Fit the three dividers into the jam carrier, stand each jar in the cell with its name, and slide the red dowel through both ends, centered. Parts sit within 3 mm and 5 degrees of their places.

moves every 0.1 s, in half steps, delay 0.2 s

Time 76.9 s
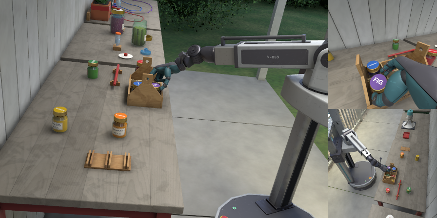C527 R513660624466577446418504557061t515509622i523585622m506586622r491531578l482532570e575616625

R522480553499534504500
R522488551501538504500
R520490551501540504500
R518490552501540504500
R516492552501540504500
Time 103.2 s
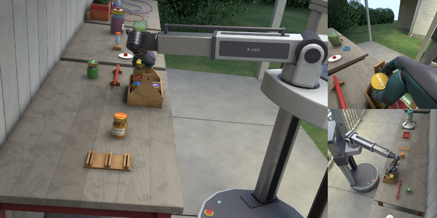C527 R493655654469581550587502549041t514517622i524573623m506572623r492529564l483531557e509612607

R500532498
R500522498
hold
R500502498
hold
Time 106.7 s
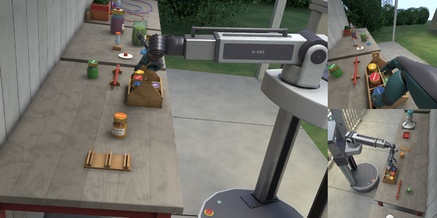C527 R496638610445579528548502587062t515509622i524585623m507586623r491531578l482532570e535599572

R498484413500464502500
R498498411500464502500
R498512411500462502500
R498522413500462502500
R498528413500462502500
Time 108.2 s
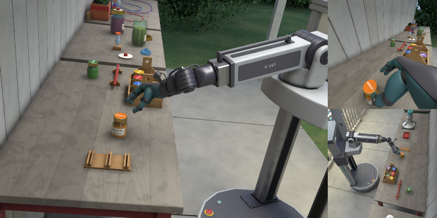C527 R490655547439576478466500594062t515509622i524585623m507586623r491531578l482532570e556613542

hold
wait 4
R498502502
hold
hold
hold
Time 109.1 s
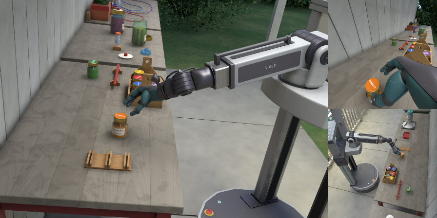C527 R490656548439576478466500594062t515509622i524585623m507586623r491531578l482532570e555614542

R487514496t500503500i499498500m500499500
R478528492t500509499i499496500m500496499r500499498l501500499
R472534491500498498500t500501500i500499500m500499500r500500499l500500501
R474532491i500501500
R476528492
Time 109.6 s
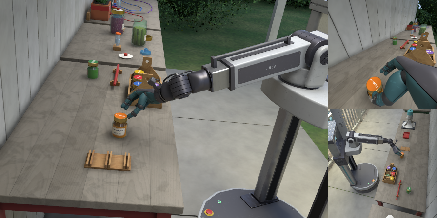C527 R486661546439576477465500594054t515514622i523583623m507583622r492531578l482532569e551618541

R480524492
R487514496
hold
hold
R500500500
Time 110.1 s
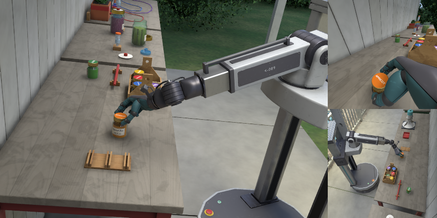C527 R482666545440576477465501594059t515511622i523584623m507585623r492531578l482532570e547622539

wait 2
Rt500504500i500496500m500496500
Rt500505500i500495500m500495500
Ri500495500m500495500
Rt500503500i500495500m500495500
Ri500495500m500495500
Rt500502500i500495500m500495500
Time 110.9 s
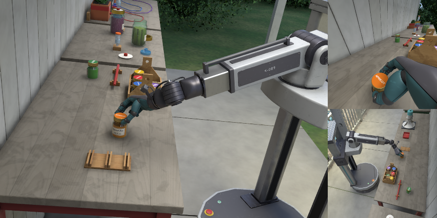C527 R482666545440576477465501594050t515515622i523579623m507580623r492531578l482532570e547622539

Rt500502500i501500500m500499500
Rt500503499i500498500m500498499
Rt500511497i499494499m500494498r500499497l501500498
Rt501519496i499489499m499489498r500499496l502499496
R498488502t501520496i499489499m499489498r500499496
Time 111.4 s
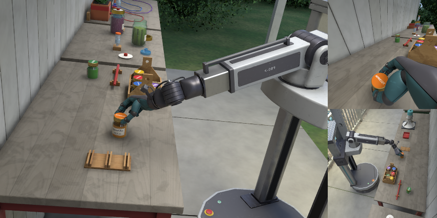C527 R482666545440576477465501594044t515517622i524576623m507576623r492531577l482532569e547622539

R497466505500502500500t502521495i499488498m500488497r500499496l502499496
R494450523500510500500r500499496l502499496
R488446555500520500500t503522495r500499496l501499496
R482450581500528500500r500499496l501499496
R479456593500532500500t504522495i499489499r500499496
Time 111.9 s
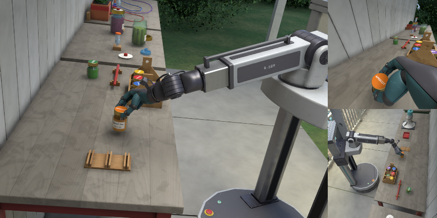C527 R481655553438576483474501597042t514517622i524574623m507574623r492529571l484530562e546615542

R478460598500536500500r500499496l501500498
R476462598500536502500r500499496
R478462598502536502500
R480464599502536500500i498489498r500500496l500501499
R488466598500536500500
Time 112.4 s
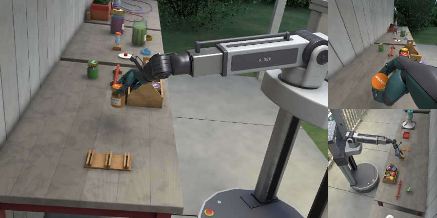C527 R475646577435576501503501600042t515517622i524574623m507574623r492528568l484529559e534606553

R498470600500538500500
R515476601500540500500r500500497l500501499
R530484598500540500500
R544490594502538500500
R553496590502536500500
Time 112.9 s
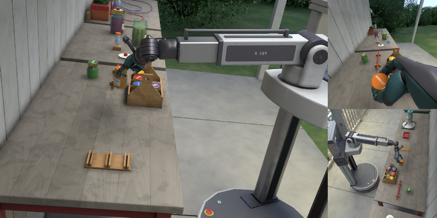C527 R479639607440576525540502592042t515517622i524574623m507574623r492528564l483531556e525600568

R559500587500536500500
R561500586500536500500
R563500588500536500500
R561500588500538500500
R561500586500538500500
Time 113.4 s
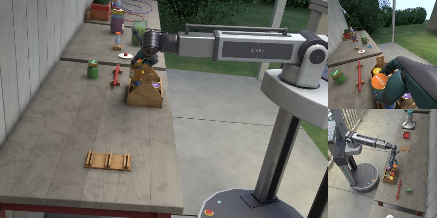C527 R495639631451576542567502574042t515517622i524574623m507574623r492528564l483531556e528599584

R560500584502536498500
R555506579502532498500
R547520568500526500500
R529532547500518500500
R511540526
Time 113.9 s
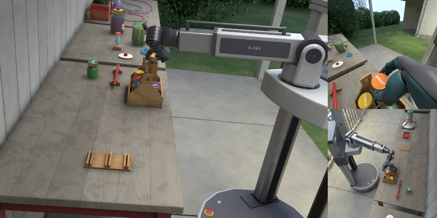C527 R510642653465577554585502552042t515517622i524574623m507574623r492528564l483531556e530601601

R498534513
hold
R498502498
R499498496
hold
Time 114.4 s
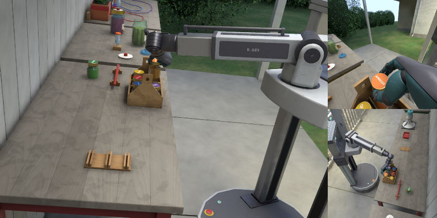C527 R511647655466577555586502550042t515517622i524574623m507574623r492528564l483531556e529607605

hold
hold
R499496496
hold
hold
hold
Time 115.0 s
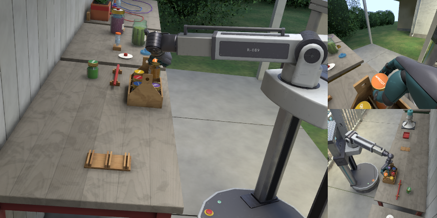C527 R511647655466577555586502550042t515517622i524574623m507574623r492528564l483531556e529606605

R498516498502500502500
R498532500504500501500
R498546500504500501500
R500552498
R499550496t504523494r499501499
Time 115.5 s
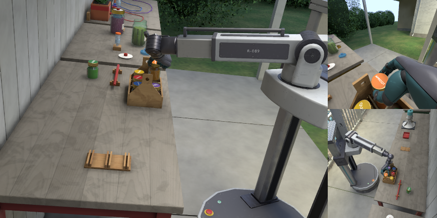C527 R511652655466575556586501551042t515517622i524574623m507574623r492528564l483531556e529612604

R500542498
R500532498
R500520498
R500510498
hold
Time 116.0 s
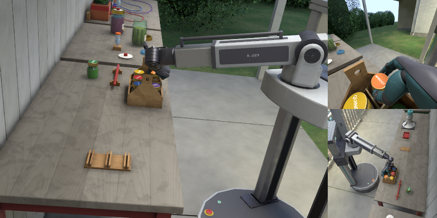C527 R511664655466575557586501550042t516517622i524574623m507574623r492529564l483531556e529621604

hold
Rt501517496i499491499m499493498r500500499
Rt500506499i500497500m500498500
Rt500499500i500501500m500501500r499500500
Rr499500500
Rt500499500i499501500m500501500r500501500
Rm500501500r500500499
Rt500497500i500503500m500503500r500500499
Rt499494500i500506500m500507500r500500503l500499504
Rt498496500m500507500r500499506l500500505
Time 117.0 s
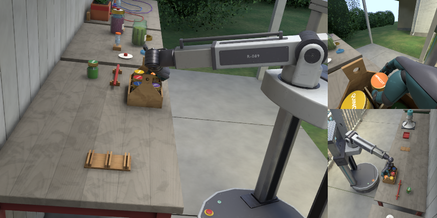C527 R511664655466575557586501550049t517513622i524578623m507577623r492529564l483531556e529622604

Rt498499500r500501510l500501509
Rl500501505
Rt499502500i500501500r499502506l500501508
Rr499502504l500501506
hold
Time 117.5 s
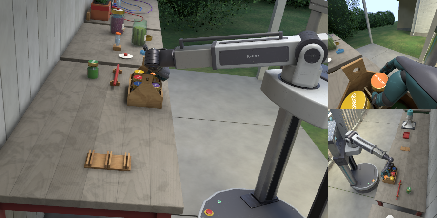C527 R511664655466575557586501550057t515511622i524582623m507583623r492530575l482531566e529622604

hold
R506484487t500497500i500503500m500503500
R512466475
R506446477500496500500l500500501
R493430485500490500500
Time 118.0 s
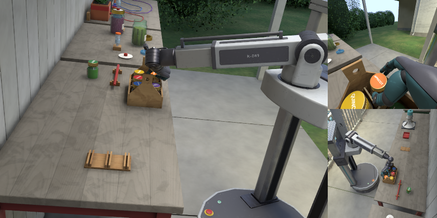C527 R512659652465575557586501551061t515510622i524585623m507585623r491532578l482532570e530619602

R473418499502484500500
R456414512502480500500
R441418523502476502500
R432428529502472502500
R423448533502468502500
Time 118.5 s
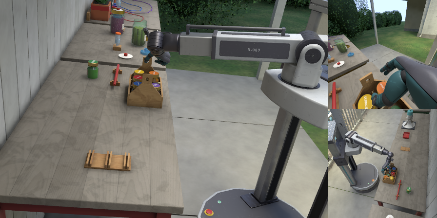C527 R502638654456575550576501565062t515509622i524586623m507586623r491532578l482532570e530601602

R417468534502464502500
R413488535502462502500
R413502535502462502500
R415518534502462502500
R415528534502462502500
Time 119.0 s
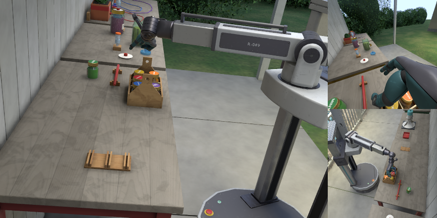C527 R480633663442574534551501586062t515509622i524586623m507586623r491532578l482532570e521596612

R413540537503462504500
R415550534503464504500
R419556533502466502500
R420560531500466502500
R424562528500470502500
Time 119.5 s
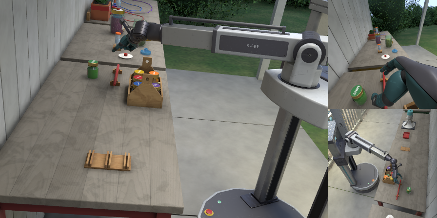C527 R457645671433573515521500598062t515509622i524586623m507586623r491532578l482532570e512605626

R433558521500478502500
R446550514500486500500
R463540507500494500500
R482522501
hold
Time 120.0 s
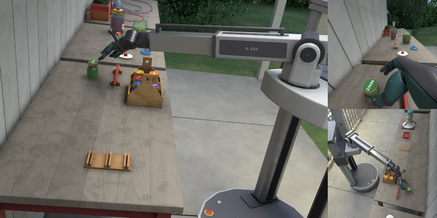C527 R443657676431573505507500600062t515509622i524586623m507586623r491532578l482532570e501617635

hold
R500500498
R496502499t500501500i500499500m500499500
R486514499t500506500i500498500m500497500
R477524498t500501500i500499500m500499500
R471530499
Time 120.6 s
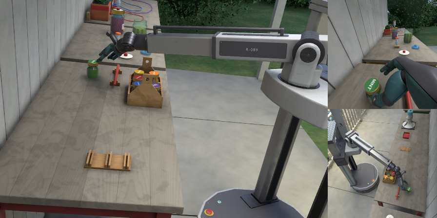C527 R442658676431573505507500600061t515510622i524585623m507585623r491532578l482532570e499619636

R472530501
R474526501
R478522500
R487514498
hold
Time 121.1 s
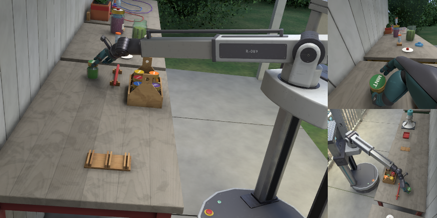C527 R435665676431573505507500600059t515511622i524584623m507584623r491532578l482532570e492626636

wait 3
Rt500501500i500499500m500498500
Rt500504500i500496500m500495500
hold
Rt500504500i500496500m500495500
Ri500496500m500495500
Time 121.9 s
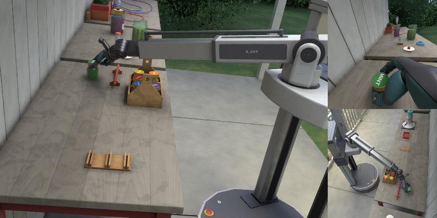C527 R434667676431573505507500600054t515513622i524582623m507581623r491532578l482532570e492627636

Rt500502500i500496500m500495500
Rt500502500i500496500m500495500
Rt500503500i500495500m500495500
Rt500498500i500494500m500501500
Rt500504499i500498500m500498499
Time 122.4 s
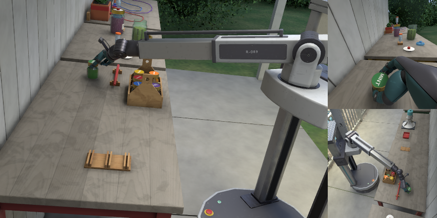C527 R434667676431573505507500600045t515516622i524576623m507575623r491532578l482532570e492626636

Rt501513497i499495499m500494498r500499496l501500498
Rt502522495i499492498m499490497l501499496
R500494498t501521495i499490498m499489497r500499496l502499496
R502476498t501521495i499489498m499489497r500499496l502499496
R509454494500502500500t502521495i499489499r500499496l501500496
R535440481500508500500r500499496l501499496
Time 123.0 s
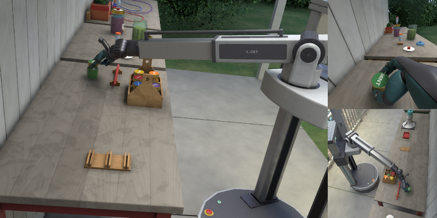C527 R434665676431573505507500600042t514517622i523574623m506573622r491530575l483531565e492625636

R561436466500516500500r500499496l501499496
R577440457500520500500t503522495r500499496l501500497
R585444454500522500500r500499496
R589448453500524500500r500499496l500501498
R589452451500524500500r500500496
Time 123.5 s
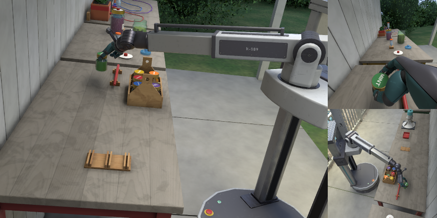C527 R453648667433573516523500597041t514517622i524574623m505573622r491529569l484530559e504611625

R590458451500524500500r500500496l500500499
R594464448498524500500
R596474448498526500500r500500496
R596484448500526498500
R598492447500526498500
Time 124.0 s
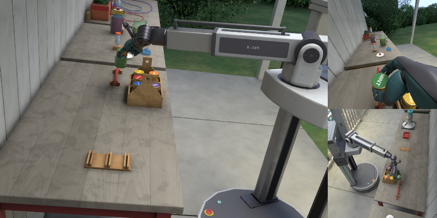C527 R475640656437572528542501591041t514517622i524574623m505573622r492528566l483531557e522602608

R598498447500526498500
R596500449498526498500
R592502450498526500500
R583514454500524500500
R568526461500520498500
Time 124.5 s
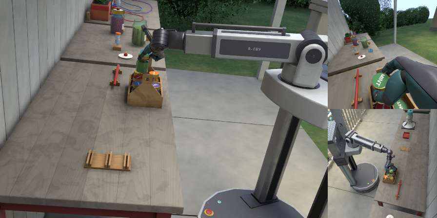C527 R501639643445573541561502579041t514517622i524574623m505573622r492528565l483531556e538601594

R540538474500514498500
R514544489
R502528498
R500510498
hold
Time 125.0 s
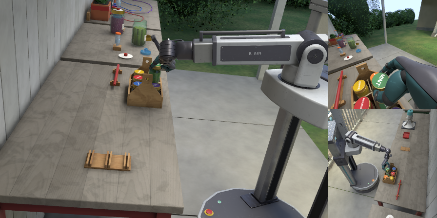C527 R511647637450573547569501572041t514517622i524574623m505573622r492528565l483531556e543608589

hold
R498514500499500496500
R496530501499498494500
R496544499499498494500
R498552498
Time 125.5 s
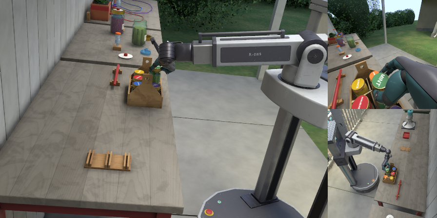C527 R511651637451574546569500573041t514517622i524574623m505573622r492528565l483531556e543611589

R500550498
R500542500
R500532498
R500520498
hold
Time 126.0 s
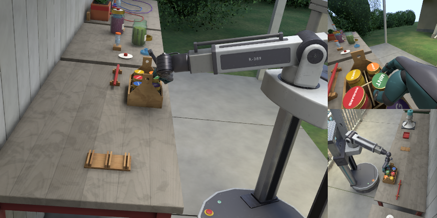C527 R511663637452575546569499573041t514517622i524574623m505573622r492528565l483531556e542621589

hold
hold
R498502500t502517497i499491499m501492499r500500498
Rt501506499i499497499m500497499r500500499l500500501
R500500498t499500500i500501500m499500500r499500500l500500499
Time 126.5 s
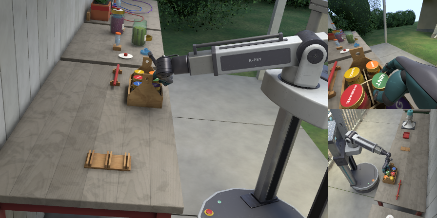C527 R511664638452575546569499573042t515517622i524574623m506573623r492528565l483531556e542621589

Rt499500500m499501500r499500500l501500500
Rt499500500i500501500m500501500r500500499l501500500
Rt500499500i500501500m500501500r501500500l500500501
Rt500498500i500503500m500503500
Rt500494499i500507500m500507500r500500503l500500505
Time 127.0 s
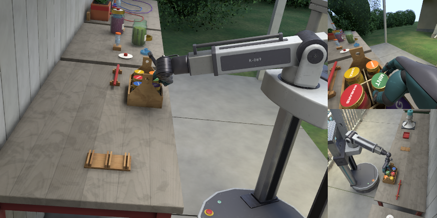C527 R511664637452575546569499573046t515515622i524576623m505575623r492528565l483531556e542621589

Rt500496499m501507500
Rt500499500m501505500r499502506l500501509
Rr499502506l500501506
Rr500501505
Rm500501500r500501504l500500502
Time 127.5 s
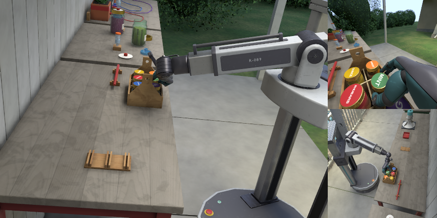C527 R511664637452575546569499573056t515511622i524583623m506582623r491530573l483531564e542621589

Rr500501503l500500502
Rr500501503l499501506
R500498498t500502500i500498500m500499500
R510484490t500506500i500494500m500495500
R517468481500498500500t500509500i500491500m500492500
R512460486501488496500t500511500i500490500m500489500
